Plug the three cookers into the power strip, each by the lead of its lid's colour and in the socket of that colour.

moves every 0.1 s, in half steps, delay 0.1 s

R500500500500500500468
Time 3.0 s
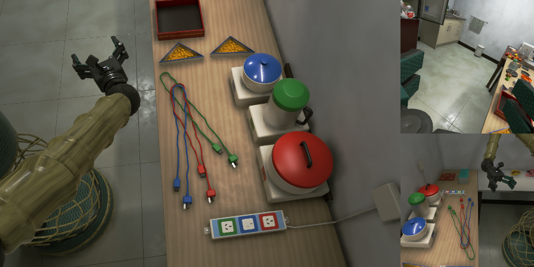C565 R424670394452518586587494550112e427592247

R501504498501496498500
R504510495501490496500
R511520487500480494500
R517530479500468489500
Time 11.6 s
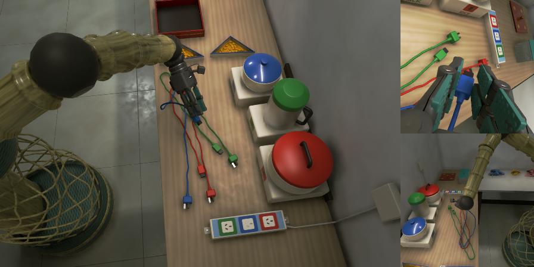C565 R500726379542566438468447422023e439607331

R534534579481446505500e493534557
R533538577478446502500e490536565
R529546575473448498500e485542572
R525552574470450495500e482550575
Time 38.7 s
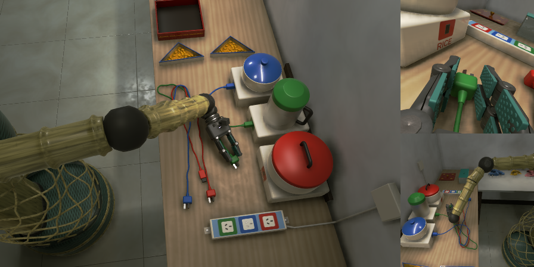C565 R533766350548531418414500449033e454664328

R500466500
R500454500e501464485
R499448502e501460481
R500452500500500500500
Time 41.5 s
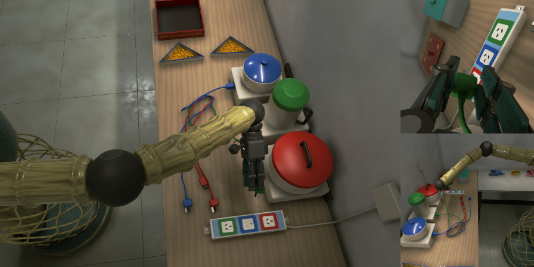C565 R545732310506559419486581558033e458645290

R493506452518546458500e494498438
R489510455518546458500e491496434
R484512457520546459500e491496430
R482514459520548459500e488498427
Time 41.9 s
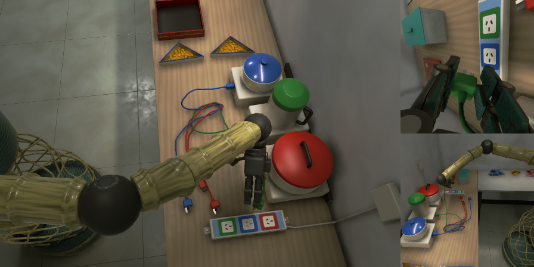C565 R543734300500568427532569565033e456644276

R478516462522550459500
R475520469523548462500
R470522473525548463500
R466524478526550465500e474504413
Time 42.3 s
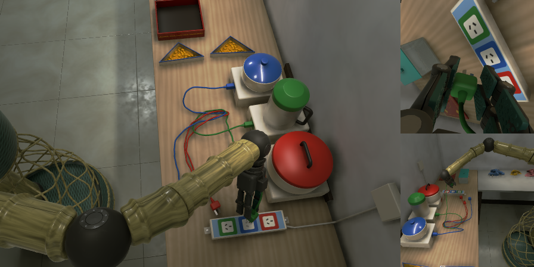C565 R538738292498580440572543555033e453643260

R462526483527550468500e469510409
R459530489529550468500e467510412
R462530494527544474500e467510423
R465524497523536479500e470514433
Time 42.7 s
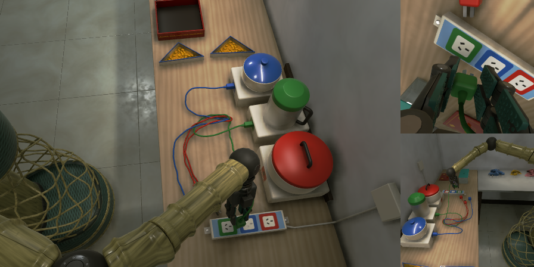C565 R530744288501591458595513530033e447644241

R471516502518526486500e476510450
R481510504512518492500
R491504501
R497502501503502499500
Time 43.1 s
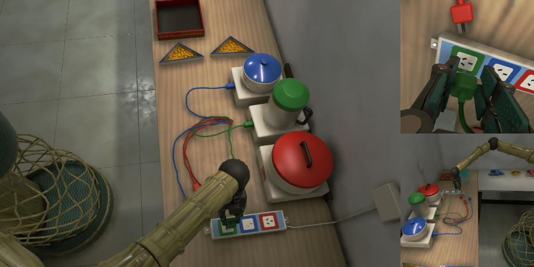C565 R525748288503595469599501513033e442646231

hold
hold
R498502499
R498506499500502500500
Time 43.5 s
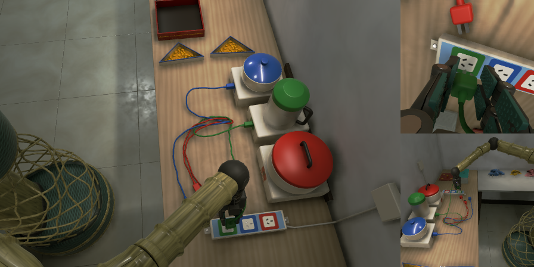C565 R525748288503595470599501513033e442646230

R496512499502502501500
R494516498502502501500
R495520496502502501500
R496520499
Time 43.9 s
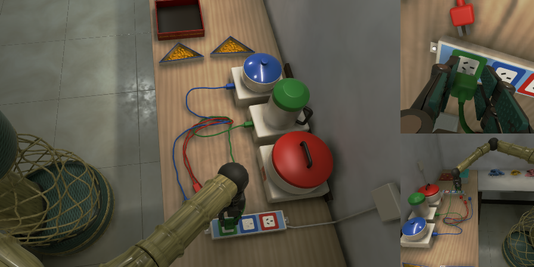C565 R524751288502595470599502512033e442647230

R497518501
R499514502
R500512500
R498510499e500514496
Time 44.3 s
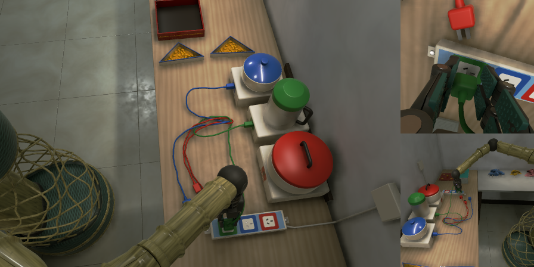C565 R524756287502596471599502511033e443649230

R497508501e501510498
R497506501502502501500
hold
hold
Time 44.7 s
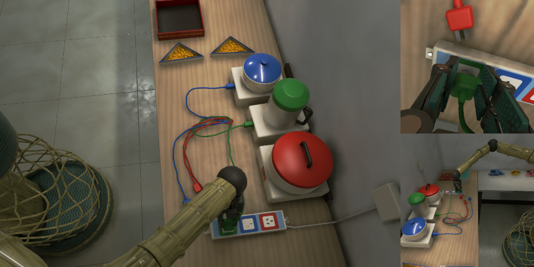C565 R524757287502596471599501511033e443650230

hold
R498504499
R498506499
R498512499502500501500
R498516499
R498520499504500501500
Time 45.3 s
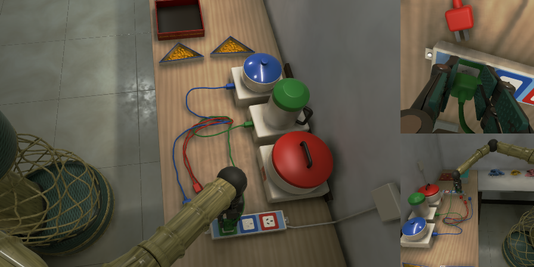C565 R524758287502596471599501511033e443651230

R498526499
R497528497506500502500
R497534497
R497538497507500503500
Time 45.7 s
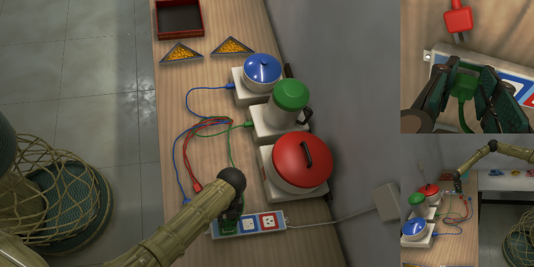C565 R524759287503596472599500511033e443651231

R498540495
R498540495
R498538495
hold
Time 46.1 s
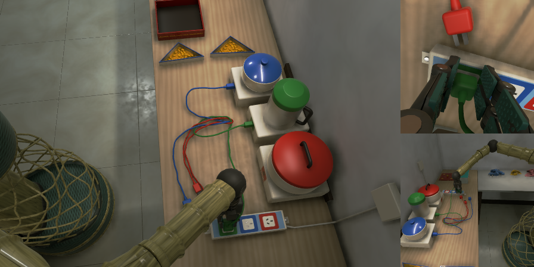C565 R524760288502596472599501511033e443652231

hold
R498534495
R498530495e494518487
R497524497e494516487
R497516497504500501500e498512493
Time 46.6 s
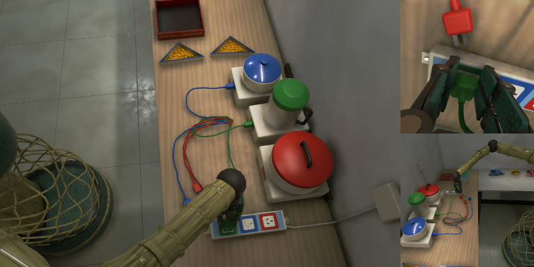C565 R524761288503596472599501511033e443652231

R499508497502500501500
R498502499500500500500
R498498499
R498496499
